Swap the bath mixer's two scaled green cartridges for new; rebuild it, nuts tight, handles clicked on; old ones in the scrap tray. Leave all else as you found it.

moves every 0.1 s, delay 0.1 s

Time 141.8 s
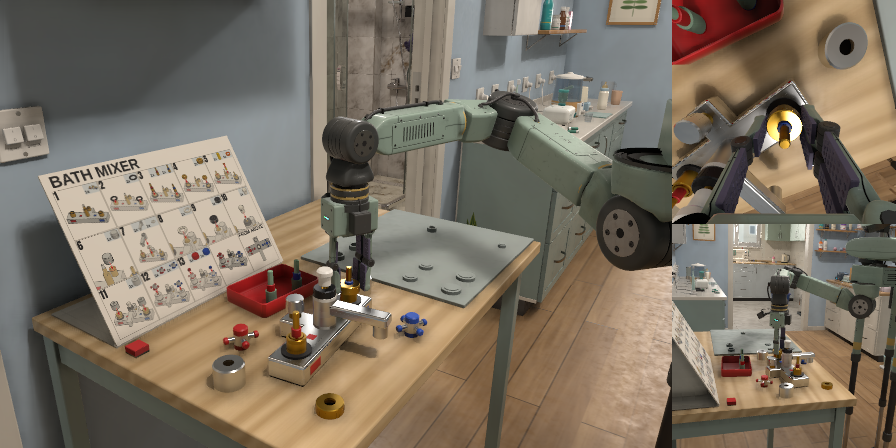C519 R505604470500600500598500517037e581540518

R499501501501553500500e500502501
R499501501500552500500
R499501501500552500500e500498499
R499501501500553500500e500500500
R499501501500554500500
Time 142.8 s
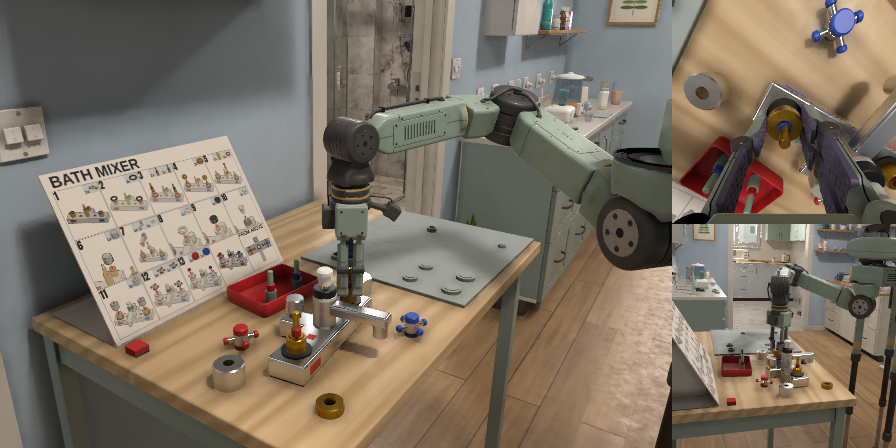C519 R505604470500600500485500401037e582540518

R500501501500553500500e501498500
R500501501500553500500e500505502
R500501501500552500500
R500501501500552500500
R500501501500554500500e500502501
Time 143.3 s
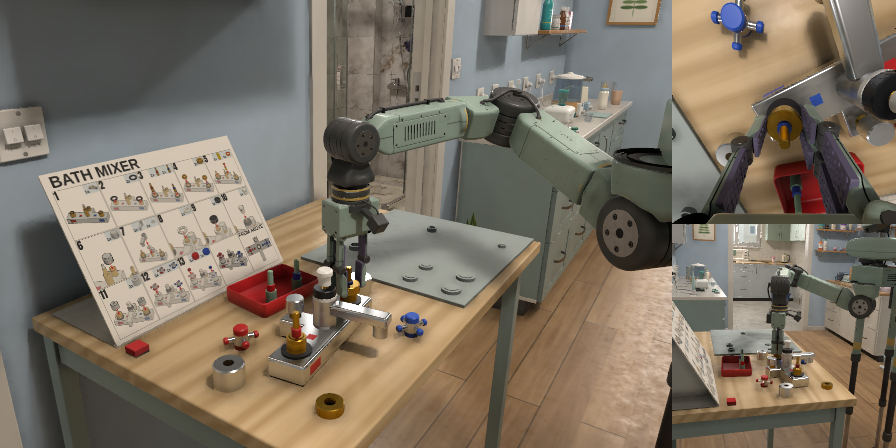C519 R505604470500600500406500467037e582539518

R500501501500553500500
R500501501500552500500
R500501501500550500500
R500501501500530500500e501490496
R500501501500511500500
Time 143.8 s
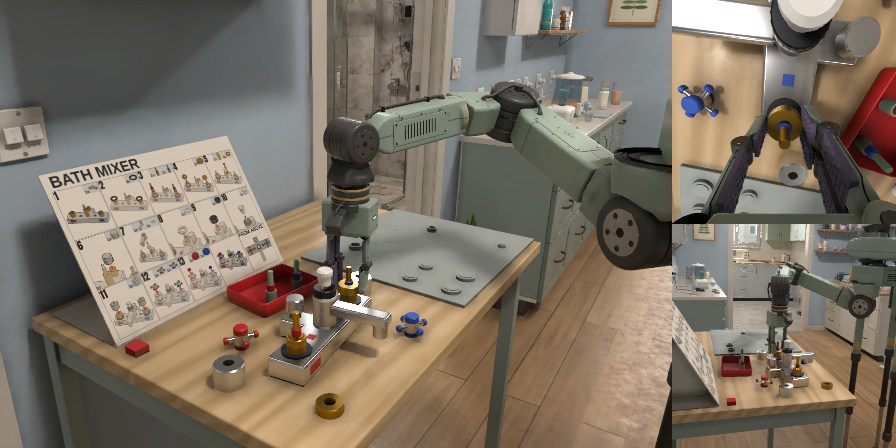C519 R505604470500600500412500548037e582537517

hold
hold
R500501501500499500514
R500501501500495500509
R500501501500483500500
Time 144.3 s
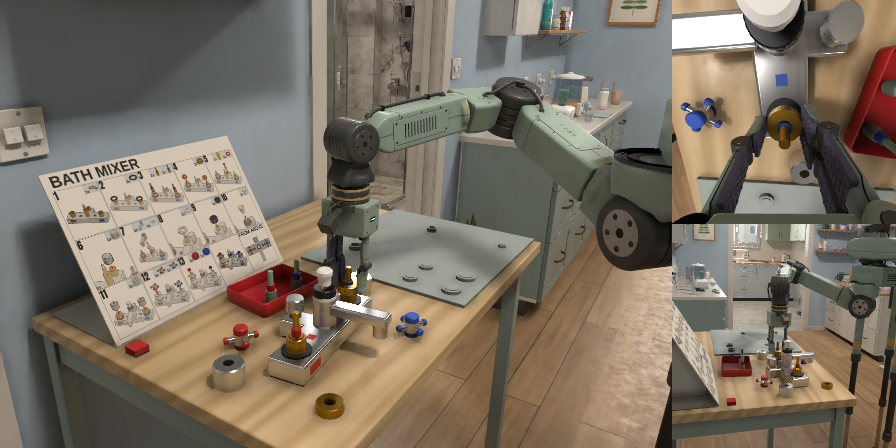C519 R505605471500600500413500549043e582537517

R500500500500470500500
R500500500500458500500e498511503
R500500500501450500500
R500500500501448500500e496514503
R500500500500446500500
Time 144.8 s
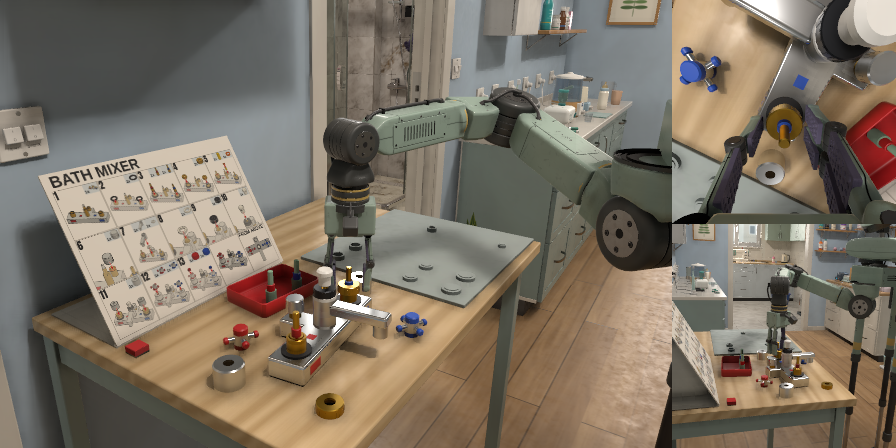C519 R505605471500600500404500472046e581544519

R500500500500446500500e498513503
R499500500500447500500
R499500500500447500500e498511502
R500500501500447500500
R500500501501446500500e497510501
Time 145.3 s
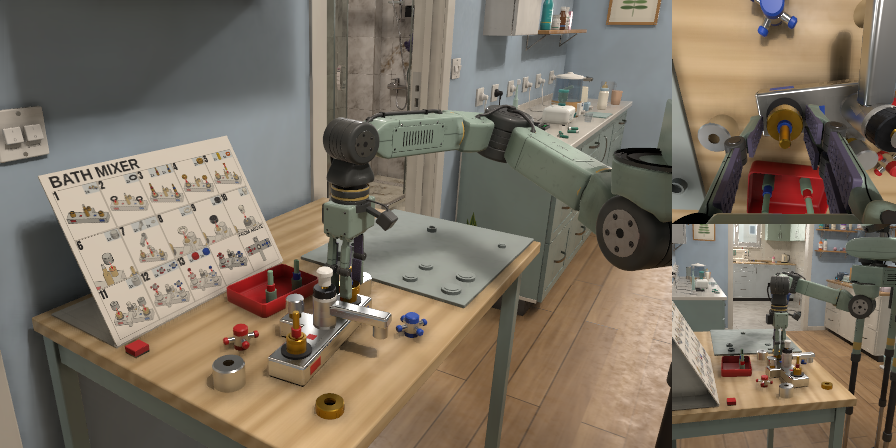C519 R505605471500600500464500407046e580551521

R500500499501448500500
R499500499500448500500e496510500
R499500500500447500500
R500500500500447500500e498507500
R500500500500448500500
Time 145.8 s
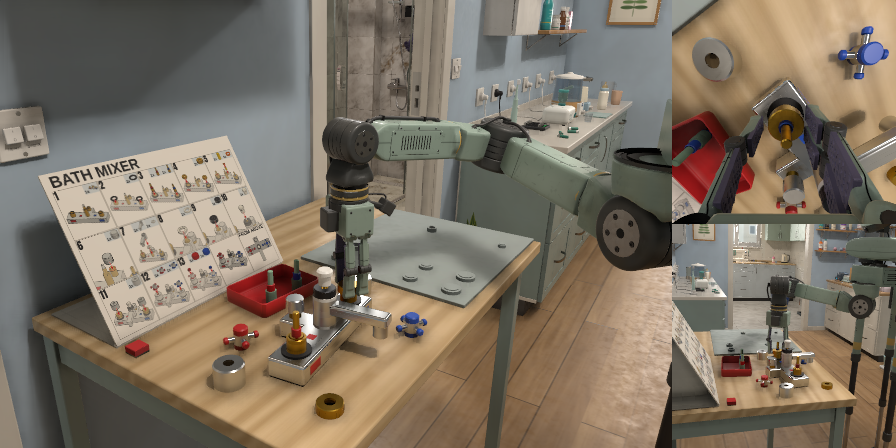C519 R505604471500600500568500426046e579556521

R500500500501448500500
R500500500501447500500e497509500
R500500499500447500500e501495500
R500500499500446500500e501489499
R500500500500447500500e501497500
